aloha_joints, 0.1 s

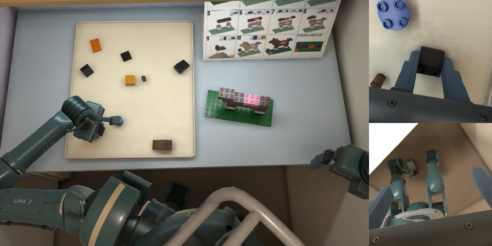R joints -19 140 57 112 -37 91 -123, 316 -169 376, 0 0 -100, 0 -100 0, 110. L joints 106 118 -122 130 -108 80 -66, 218 454 22, 1 0 -100, -99 -16 -1, 31. Torso joints 314. Base. Camera 112 84 1028, 24 12 -96, 45 -89 0
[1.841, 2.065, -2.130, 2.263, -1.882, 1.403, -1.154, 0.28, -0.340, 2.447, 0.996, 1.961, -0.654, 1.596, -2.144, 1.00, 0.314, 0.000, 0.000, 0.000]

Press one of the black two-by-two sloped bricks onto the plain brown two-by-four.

[1.841, 2.065, -2.130, 2.264, -1.882, 1.403, -1.154, 0.18, -0.340, 2.447, 0.996, 1.961, -0.654, 1.596, -2.144, 1.00, 0.314, 0.000, 0.000, 0.000]
